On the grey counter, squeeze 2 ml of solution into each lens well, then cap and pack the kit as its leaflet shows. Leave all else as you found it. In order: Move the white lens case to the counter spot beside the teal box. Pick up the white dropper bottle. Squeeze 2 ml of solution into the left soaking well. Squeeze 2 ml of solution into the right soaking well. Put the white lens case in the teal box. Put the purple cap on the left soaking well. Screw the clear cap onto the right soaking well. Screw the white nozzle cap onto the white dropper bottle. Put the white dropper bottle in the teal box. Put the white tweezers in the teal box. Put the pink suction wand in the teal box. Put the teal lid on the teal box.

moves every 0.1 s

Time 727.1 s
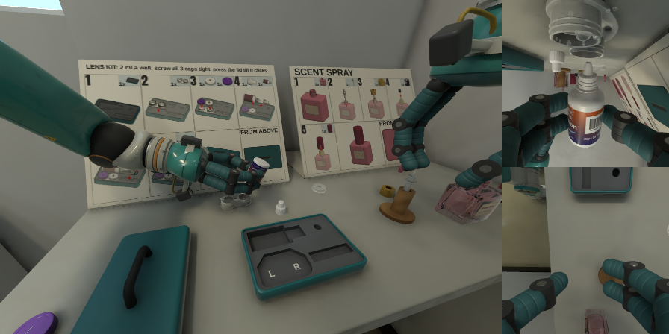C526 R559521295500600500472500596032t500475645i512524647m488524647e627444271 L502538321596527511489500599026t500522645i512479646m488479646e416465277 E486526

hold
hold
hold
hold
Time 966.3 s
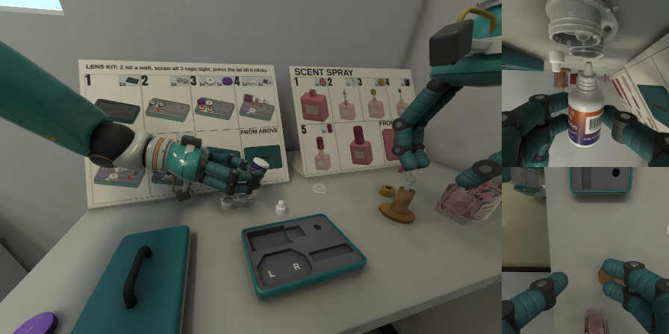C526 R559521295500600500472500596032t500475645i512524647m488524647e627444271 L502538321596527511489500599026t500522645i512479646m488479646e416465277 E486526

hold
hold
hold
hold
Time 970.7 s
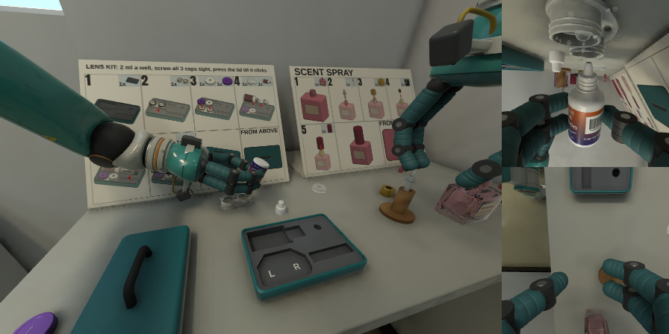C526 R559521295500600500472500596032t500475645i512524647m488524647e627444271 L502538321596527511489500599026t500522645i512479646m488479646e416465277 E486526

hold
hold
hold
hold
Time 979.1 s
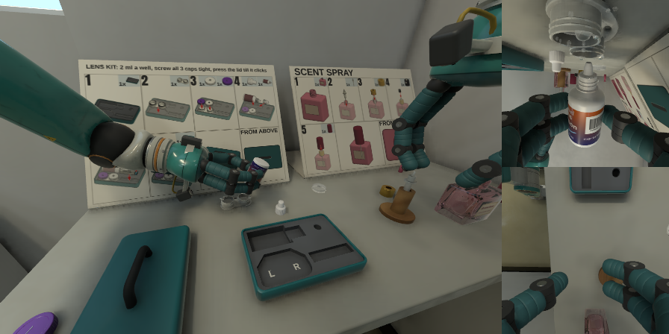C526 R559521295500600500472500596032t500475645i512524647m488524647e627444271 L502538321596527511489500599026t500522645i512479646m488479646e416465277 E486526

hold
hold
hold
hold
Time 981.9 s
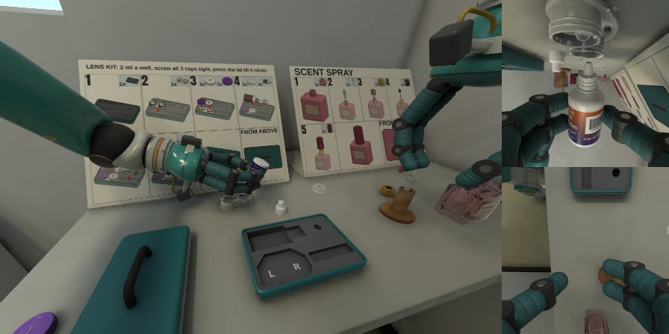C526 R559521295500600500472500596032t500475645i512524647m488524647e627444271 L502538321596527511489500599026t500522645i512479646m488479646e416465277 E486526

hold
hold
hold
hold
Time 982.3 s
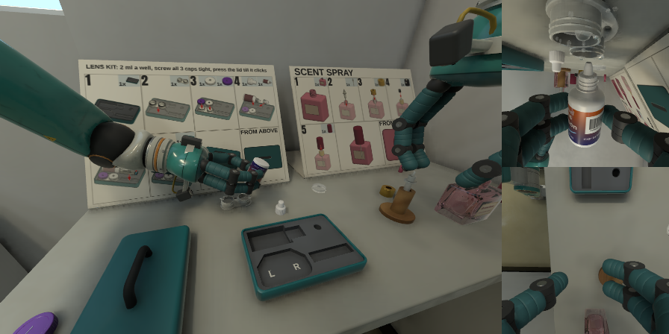C526 R559521295500600500472500596032t500475645i512524647m488524647e627444271 L502538321596527511489500599026t500522645i512479646m488479646e416465277 E486526

hold
hold
hold
hold
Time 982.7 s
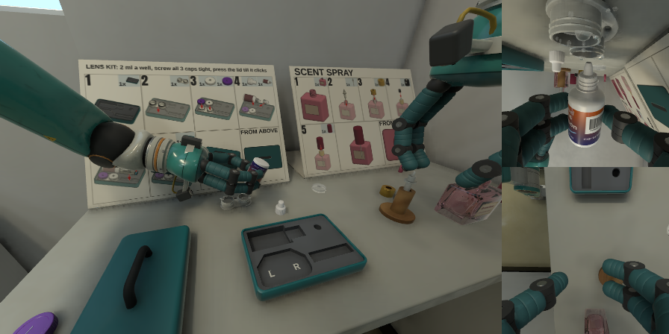C526 R559521295500600500472500596032t500475645i512524647m488524647e627444271 L502538321596527511489500599026t500522645i512479646m488479646e416465277 E486526

hold
hold
hold
hold
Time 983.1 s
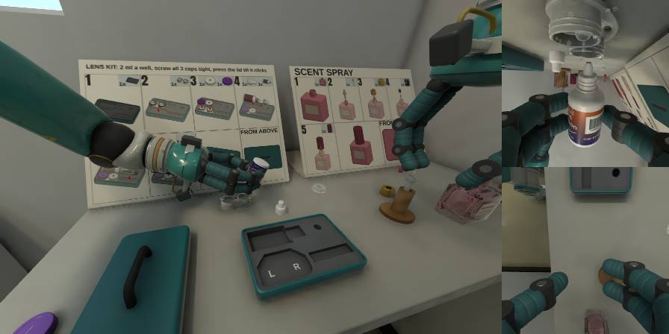C526 R559521295500600500472500596032t500475645i512524647m488524647e627444271 L502538321596527511489500599026t500522645i512479646m488479646e416465277 E486526

hold
hold
hold
hold
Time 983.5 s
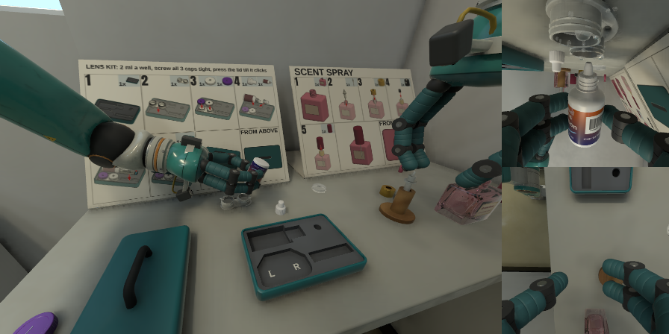C526 R559521295500600500472500596032t500475645i512524647m488524647e627444271 L502538321596527511489500599026t500522645i512479646m488479646e416465277 E486526

hold
hold
hold
hold
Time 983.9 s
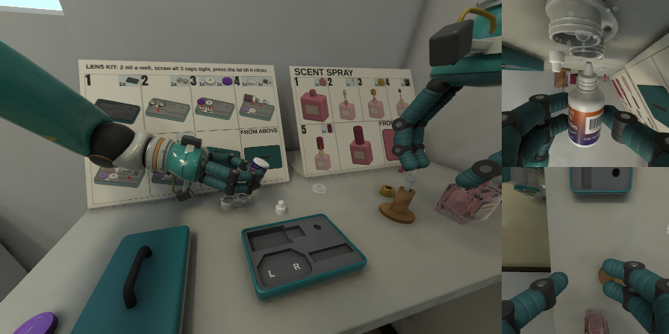C526 R559521295500600500472500596032t500475645i512524647m488524647e627444271 L502538321596527511489500599026t500522645i512479646m488479646e416465277 E486526

hold
hold
hold
hold
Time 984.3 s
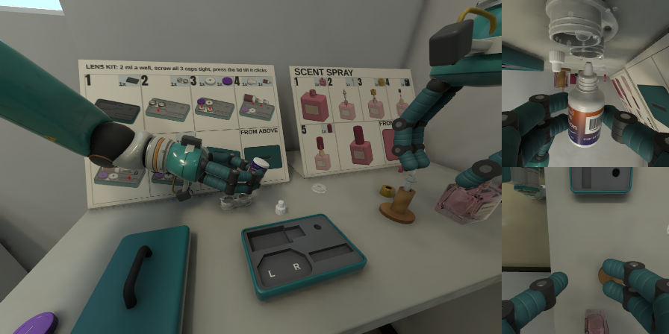C526 R559521295500600500472500596032t500475645i512524647m488524647e627444271 L502538321596527511489500599026t500522645i512479646m488479646e416465277 E486526

hold
hold
hold
hold
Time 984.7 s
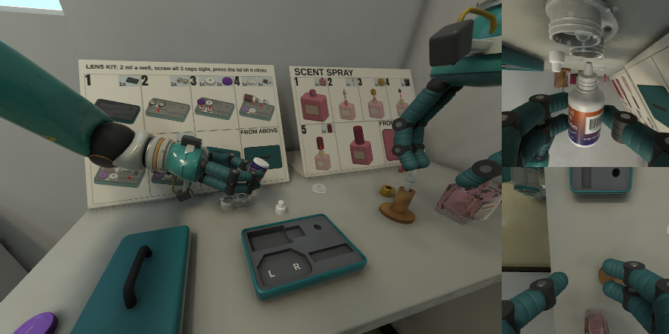C526 R559521295500600500472500596032t500475645i512524647m488524647e627444271 L502538321596527511489500599026t500522645i512479646m488479646e416465277 E486526

hold
hold
hold
hold
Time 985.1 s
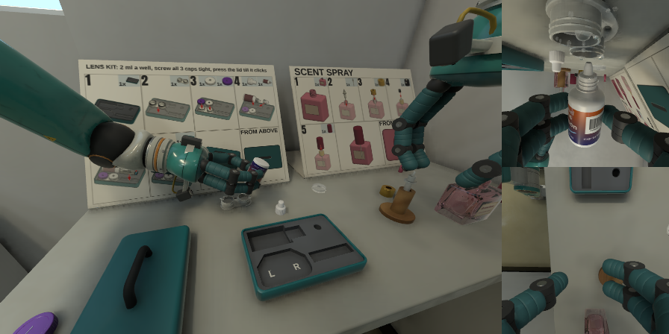C526 R559521295500600500472500596032t500475645i512524647m488524647e627444271 L502538321596527511489500599026t500522645i512479646m488479646e416465277 E486526

hold
hold
hold
hold
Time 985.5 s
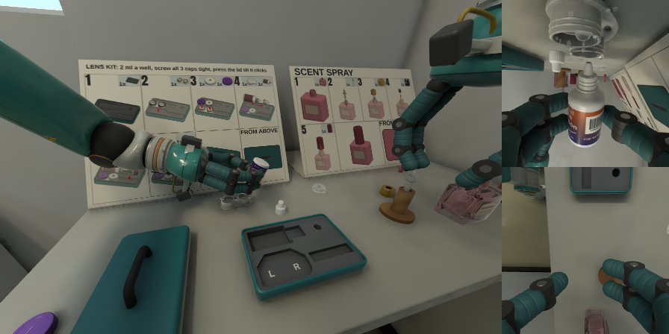C526 R559521295500600500472500596032t500475645i512524647m488524647e627444271 L502538321596527511489500599026t500522645i512479646m488479646e416465277 E486526

hold
hold
hold
hold
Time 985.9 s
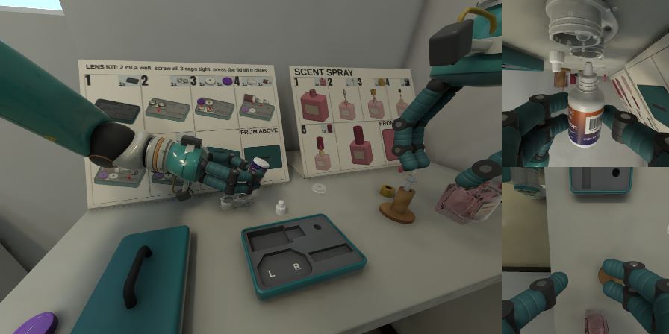C526 R559521295500600500472500596032t500475645i512524647m488524647e627444271 L502538321596527511489500599026t500522645i512479646m488479646e416465277 E486526

hold
hold
hold
hold
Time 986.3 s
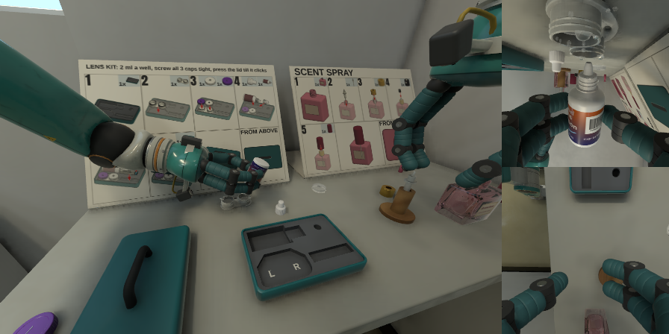C526 R559521295500600500472500596032t500475645i512524647m488524647e627444271 L502538321596527511489500599026t500522645i512479646m488479646e416465277 E486526

hold
hold
hold
hold
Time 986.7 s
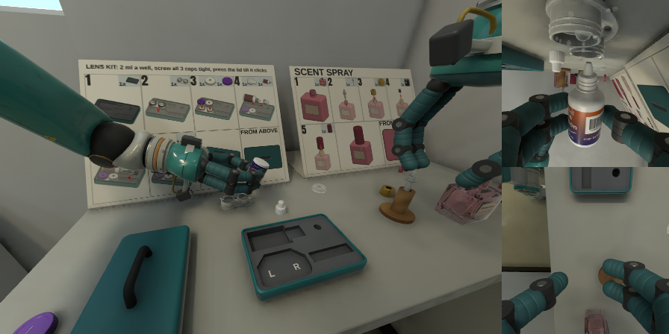C526 R559521295500600500472500596032t500475645i512524647m488524647e627444271 L502538321596527511489500599026t500522645i512479646m488479646e416465277 E486526

hold
hold
hold
hold
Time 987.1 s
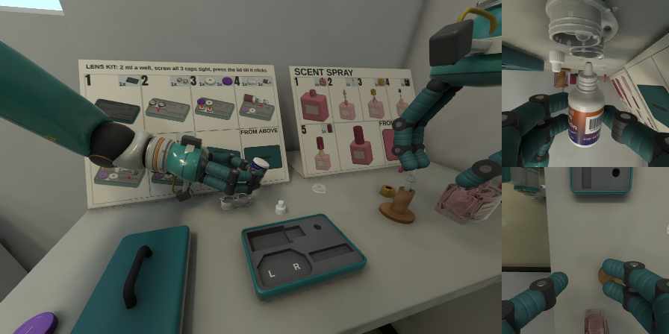C526 R559521295500600500472500596032t500475645i512524647m488524647e627444271 L502538321596527511489500599026t500522645i512479646m488479646e416465277 E486526

hold
hold
hold
hold
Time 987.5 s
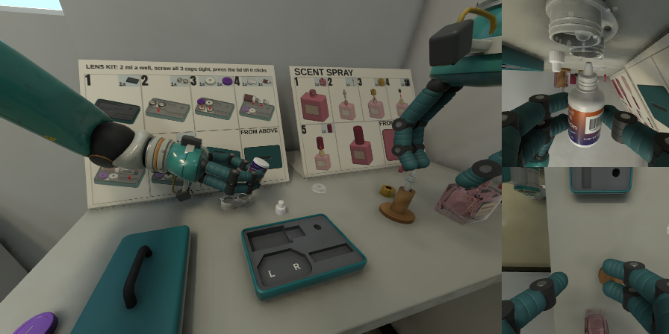C526 R559521295500600500472500596032t500475645i512524647m488524647e627444271 L502538321596527511489500599026t500522645i512479646m488479646e416465277 E486526

hold
hold
hold
hold
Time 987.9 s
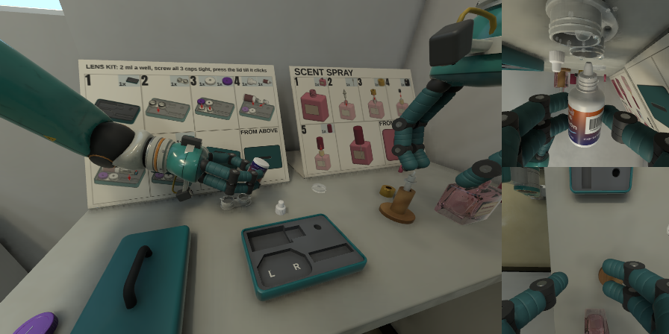C526 R559521295500600500472500596032t500475645i512524647m488524647e627444271 L502538321596527511489500599026t500522645i512479646m488479646e416465277 E486526

hold
hold
hold
hold
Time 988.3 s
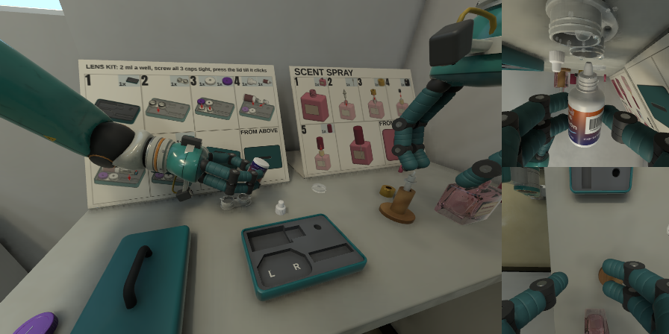C526 R559521295500600500472500596032t500475645i512524647m488524647e627444271 L502538321596527511489500599026t500522645i512479646m488479646e416465277 E486526

hold
hold
hold
hold
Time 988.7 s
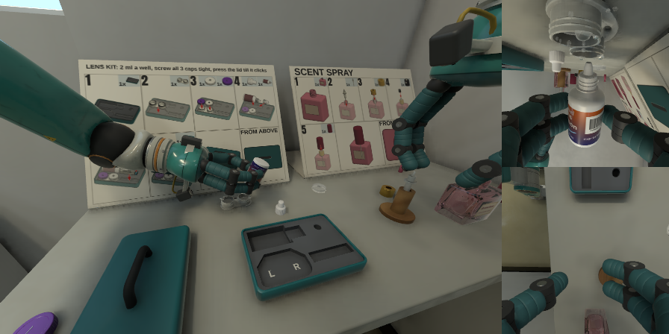C526 R559521295500600500472500596032t500475645i512524647m488524647e627444271 L502538321596527511489500599026t500522645i512479646m488479646e416465277 E486526

hold
hold
hold
hold
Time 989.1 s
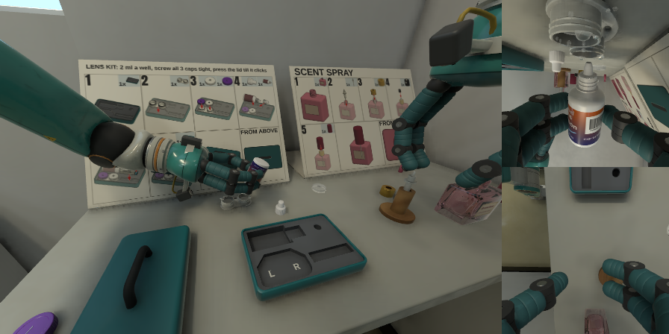C526 R559521295500600500472500596032t500475645i512524647m488524647e627444271 L502538321596527511489500599026t500522645i512479646m488479646e416465277 E486526

hold
hold
hold
hold
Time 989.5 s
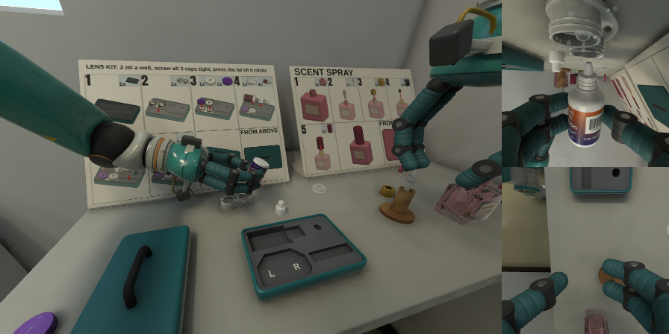C526 R559521295500600500472500596032t500475645i512524647m488524647e627444271 L502538321596527511489500599026t500522645i512479646m488479646e416465277 E486526

hold
hold
hold
hold
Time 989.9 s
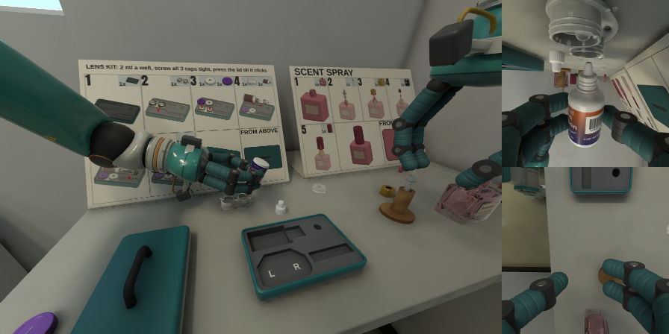C526 R559521295500600500472500596032t500475645i512524647m488524647e627444271 L502538321596527511489500599026t500522645i512479646m488479646e416465277 E486526

hold
hold
hold
hold
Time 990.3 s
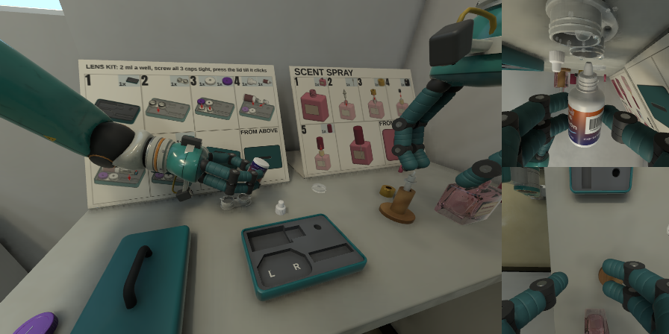C526 R559521295500600500472500596032t500475645i512524647m488524647e627444271 L502538321596527511489500599026t500522645i512479646m488479646e416465277 E486526

hold
hold
hold
hold
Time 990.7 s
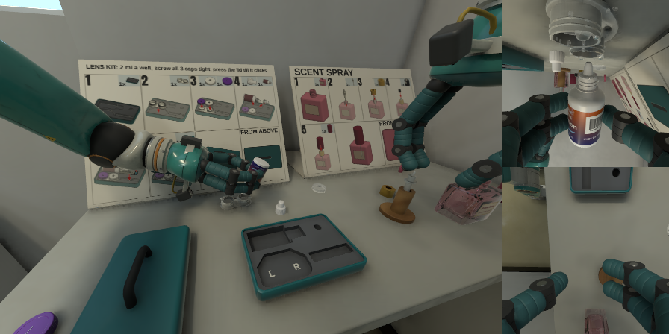C526 R559521295500600500472500596032t500475645i512524647m488524647e627444271 L502538321596527511489500599026t500522645i512479646m488479646e416465277 E486526

hold
hold
hold
hold
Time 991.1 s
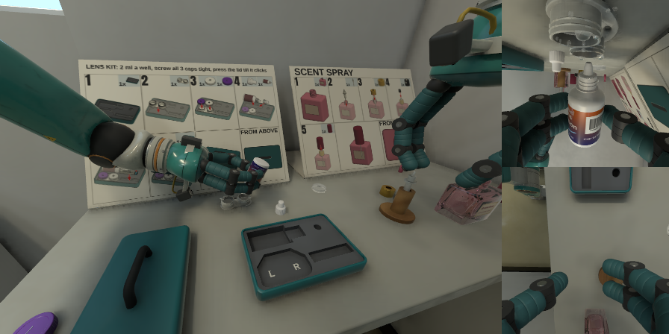C526 R559521295500600500472500596032t500475645i512524647m488524647e627444271 L502538321596527511489500599026t500522645i512479646m488479646e416465277 E486526

hold
hold
hold
hold
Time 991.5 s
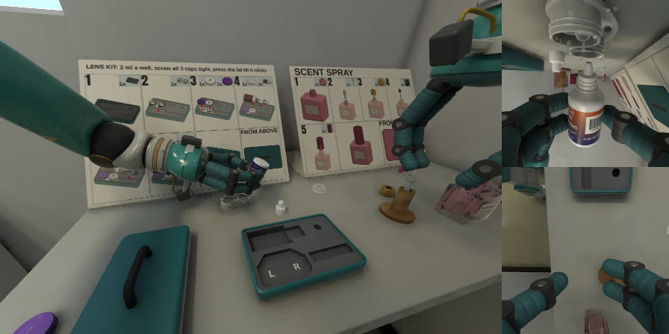C526 R559521295500600500472500596032t500475645i512524647m488524647e627444271 L502538321596527511489500599026t500522645i512479646m488479646e416465277 E486526

hold
hold
hold
hold
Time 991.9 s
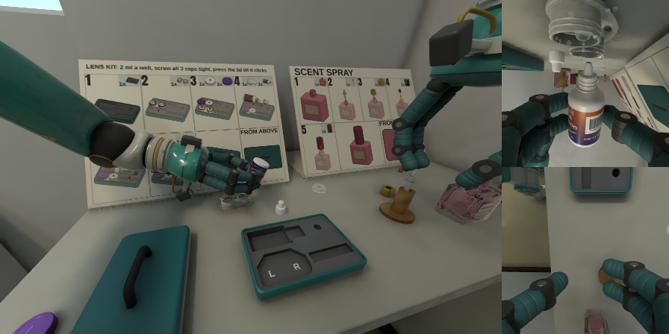C526 R559521295500600500472500596032t500475645i512524647m488524647e627444271 L502538321596527511489500599026t500522645i512479646m488479646e416465277 E486526

hold
hold
hold
hold
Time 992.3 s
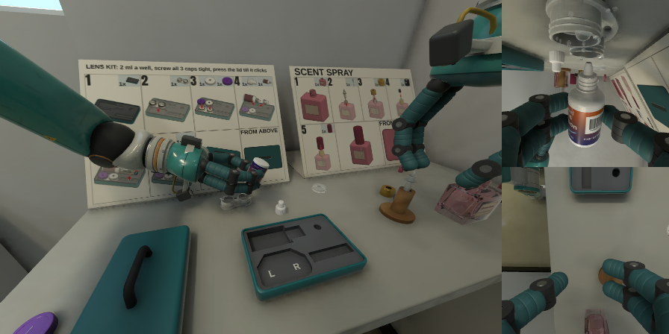C526 R559521295500600500472500596032t500475645i512524647m488524647e627444271 L502538321596527511489500599026t500522645i512479646m488479646e416465277 E486526

hold
hold
hold
Lm500509498
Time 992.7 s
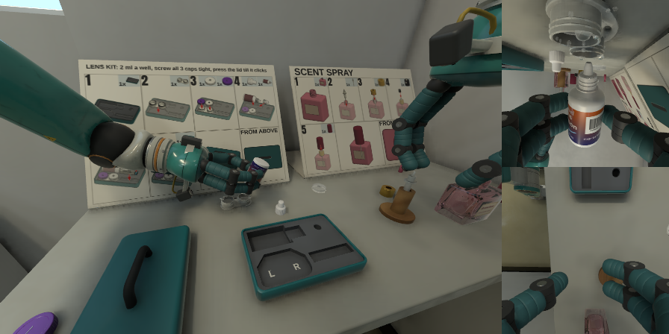C526 R559521295500600500472500596032t500475645i512524647m488524647e627444271 L502538321596527511489500599026t500522645i512479646m488479646e416465277 E486526

hold
hold
hold
hold
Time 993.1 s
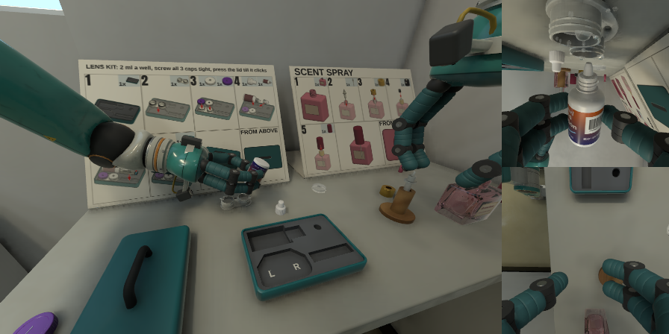C526 R559521295500600500472500596032t500475645i512524647m488524647e627444271 L502538321596527511489500599026t500522645i512479646m488479647e416465277 E486526

hold
hold
hold
hold
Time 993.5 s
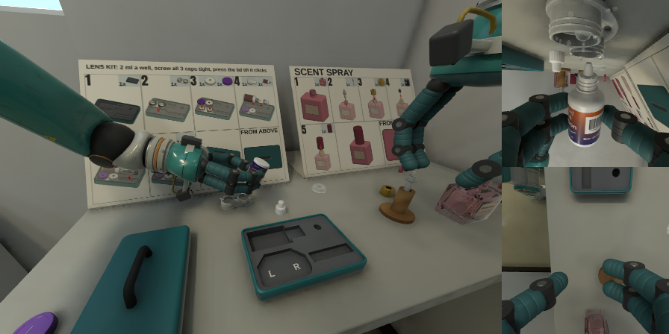C526 R559521295500600500472500596032t500475645i512524647m488524647e627444271 L502538321596527511489500599026t500522645i512479646m488479647e416465277 E486526

hold
hold
hold
hold
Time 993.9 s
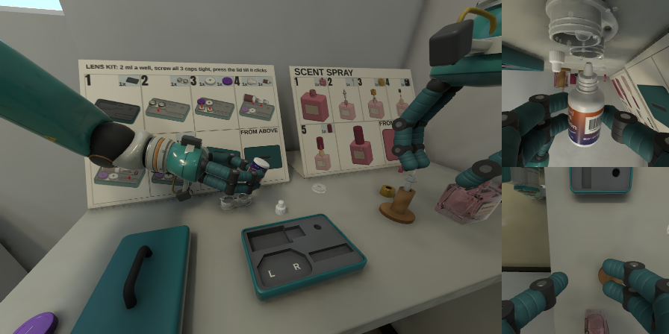C526 R559521295500600500472500596032t500475645i512524647m488524647e627444271 L502538321596527511489500599026t500522645i512479646m488479647e416465277 E486526

hold
hold
hold
hold
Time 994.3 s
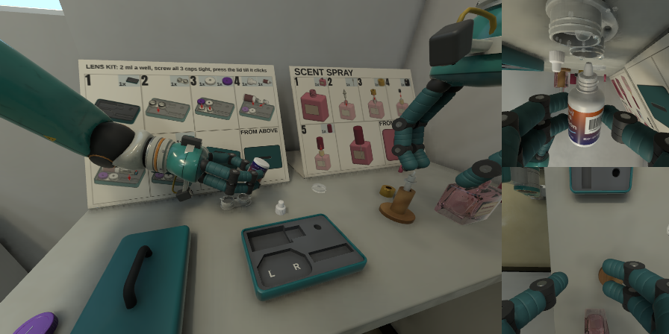C526 R559521295500600500472500596032t500475645i512524647m488524647e627444271 L502538321596527511489500599026t500522645i512479646m488479647e416465277 E486526

hold
hold
hold
hold
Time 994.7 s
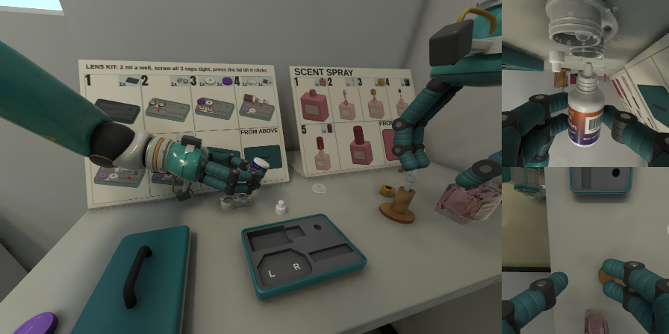C526 R559521295500600500472500596032t500475645i512524647m488524647e627444271 L502538321596527511489500599026t500522645i512479646m488479647e416465277 E486526

hold
hold
hold
hold
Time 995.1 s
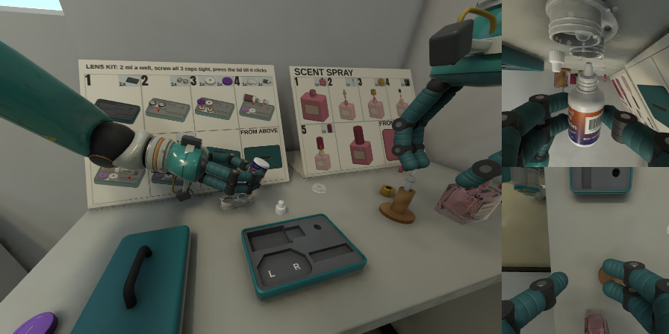C526 R559521295500600500472500596032t500475645i512524647m488524647e627444271 L502538321596527511489500599026t500522645i512479646m488479647e416465277 E486526

hold
hold
hold
hold
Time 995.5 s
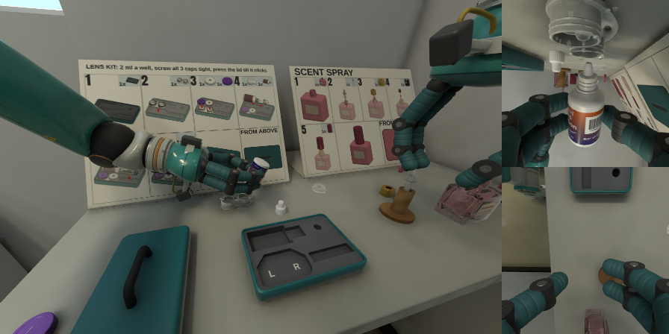C526 R559521295500600500472500596032t500475645i512524647m488524647e627444271 L502538321596527511489500599026t500522645i512479646m488479647e416465277 E486526

hold
hold
hold
hold
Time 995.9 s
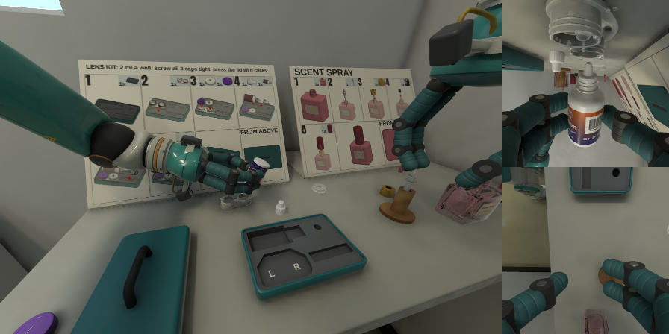C526 R559521295500600500472500596032t500475645i512524647m488524647e627444271 L502538321596527511489500599026t500522645i512479646m488479647e416465277 E486526

hold
hold
hold
hold
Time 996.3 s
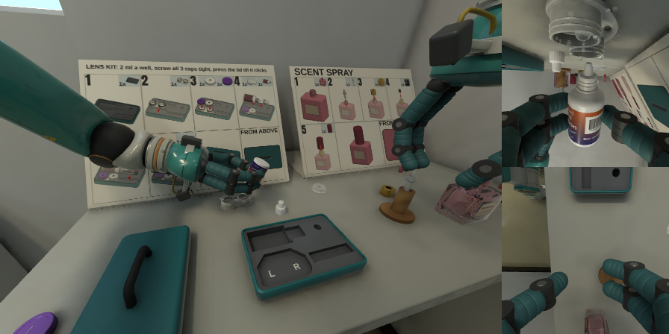C526 R559521295500600500472500596032t500475645i512524647m488524647e627444271 L502538321596527511489500599026t500522645i512479646m488479647e416465277 E486526

hold
Lm500510497
hold
hold
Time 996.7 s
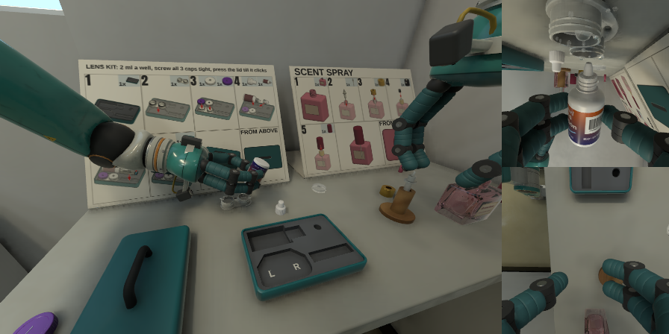C526 R559521295500600500472500596032t500475645i512524647m488524647e627444271 L502538321596527511489500599026t500522645i512479646m488479647e416465277 E486526

hold
hold
hold
hold
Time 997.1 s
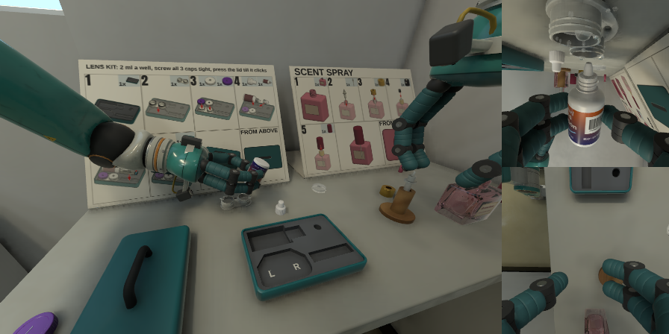C526 R559521295500600500472500596032t500475645i512524647m488524647e627444271 L502538321596527511489500599026t500522645i512479646m488479647e416465277 E486526

hold
hold
hold
hold
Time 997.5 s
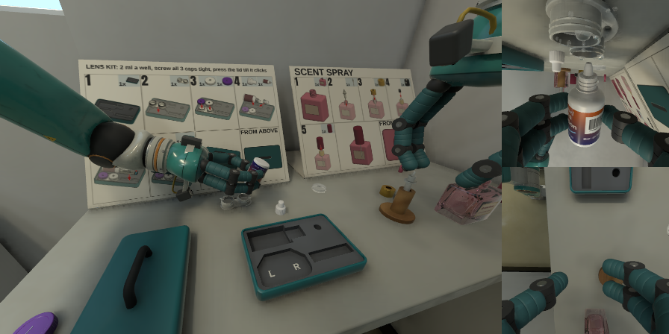C526 R559521295500600500472500596032t500475645i512524647m488524647e627444271 L502538321596527511489500599026t500522645i512479646m488479647e416465277 E486526

hold
hold
hold
hold
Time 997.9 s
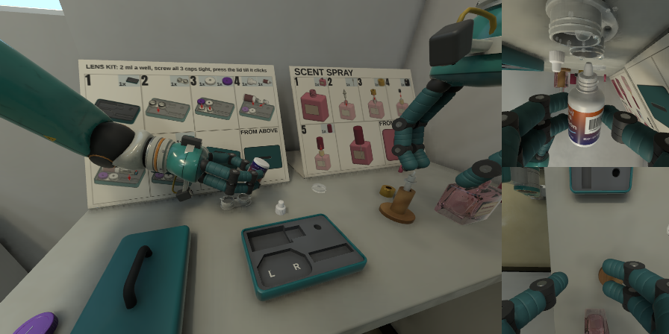C526 R559521295500600500472500596032t500475645i512524647m488524647e627444271 L502538321596527511489500599026t500522645i512479646m488479647e416465277 E486526

hold
hold
hold
hold
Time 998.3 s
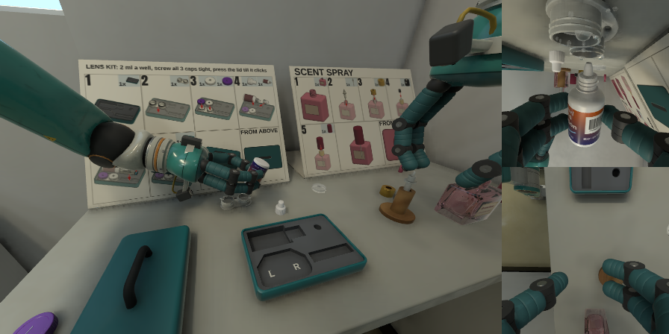C526 R559521295500600500472500596032t500475645i512524647m488524647e627444271 L502538321596527511489500599026t500522645i512479646m488479647e416465277 E486526

hold
hold
hold
hold
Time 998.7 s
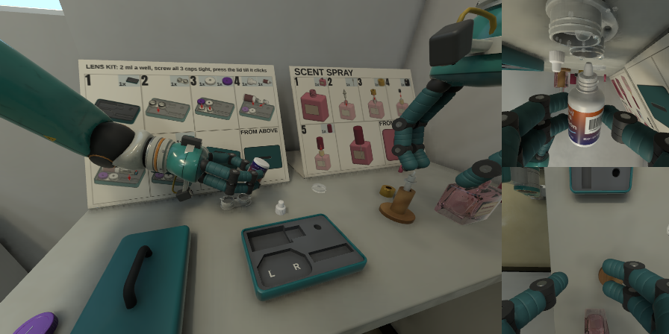C526 R559521295500600500472500596032t500475645i512524647m488524647e627444271 L502538321596527511489500599026t500522645i512479646m488479647e416465277 E486526

hold
hold
hold
hold
